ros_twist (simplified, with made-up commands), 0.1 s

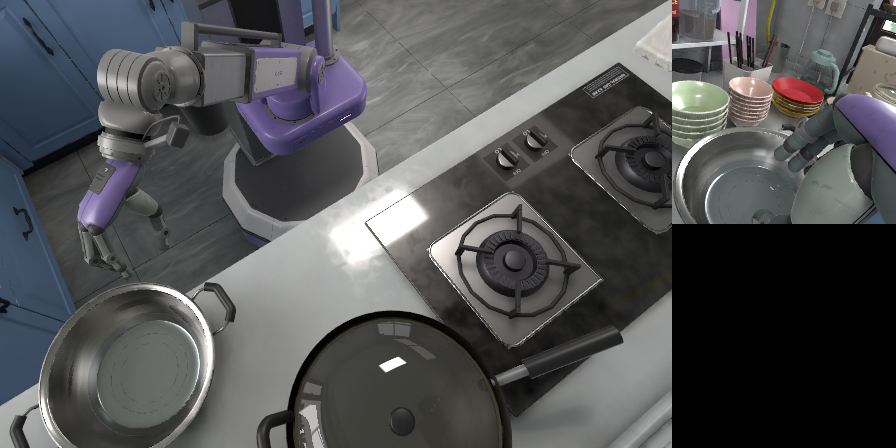R 486 -455 1034, 48 -8 -88, 25 -94 23, 43, tips 15 18 122, 21 77 123, 4 77 123, -12 78 120, -28 79 107. Camera 814 -334 1574, -36 21 -91, 56 83 -3

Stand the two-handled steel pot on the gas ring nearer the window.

twist: {linear: {x: -0.040, y: -0.041, z: -0.024}, angular: {x: -0.36, y: 0.13, z: 0.61}}
gripper: {position: 0.044}
thumb: {thumb_x: 0.000, thumb_y: 0.000, thumb_z: 0.000}
index: {index_x: 0.000, index_y: 0.000, index_z: 0.000}
middle: {middle_x: 0.000, middle_y: 0.000, middle_z: 0.000}
ring: {ring_x: 0.000, ring_y: 0.000, ring_z: 0.000}
little: {little_x: 0.000, little_y: 0.000, little_z: 0.000}
